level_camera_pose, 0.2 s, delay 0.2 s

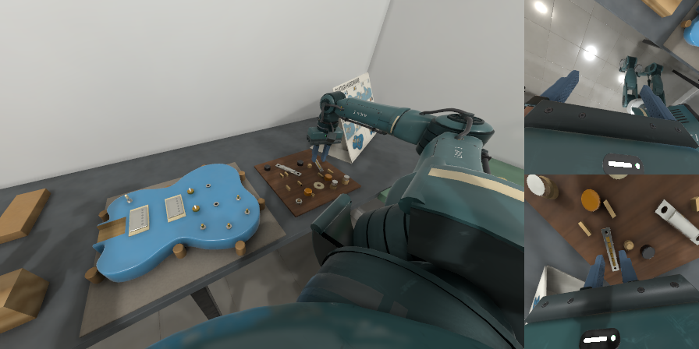R 219 385 575, -1 100 0, -99 -1 -11, 27. L -440 80 -158, 0 100 0, 73 0 69, 110. Base. Head -43 39. Camera 419, 0 63 78, 100 0 0
R555596394499600500401499489027 L390520211500600500573500569110 B500500500 E500500

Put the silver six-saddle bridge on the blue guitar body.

R555601393499600500401499489027
